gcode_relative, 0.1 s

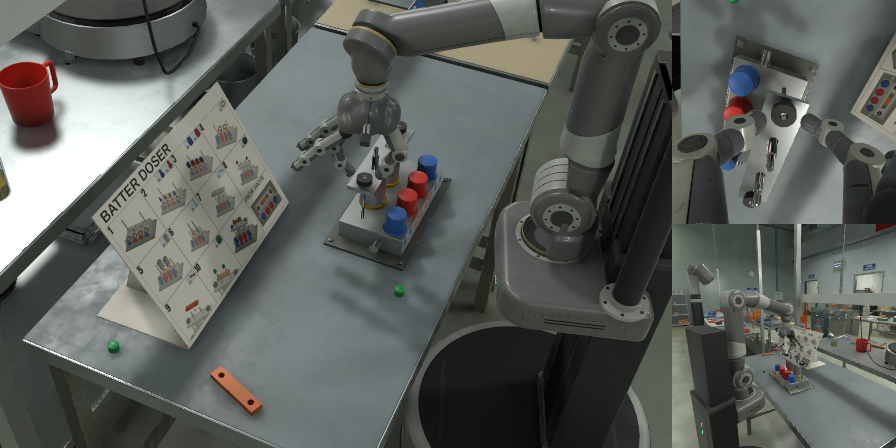R 441 21 998, 0 0 -100, 100 -3 0, 37, tips 0 -31 176, 30 124 157, 0 29 178, -30 125 157. Base. Camera 371 1246 2017, 7 -72 -69, -99 -13 3

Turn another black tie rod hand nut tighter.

G91 G1 X-0.2 Y0.3 Z-4.6 A0.0 B0.0 C0.0 S36.6
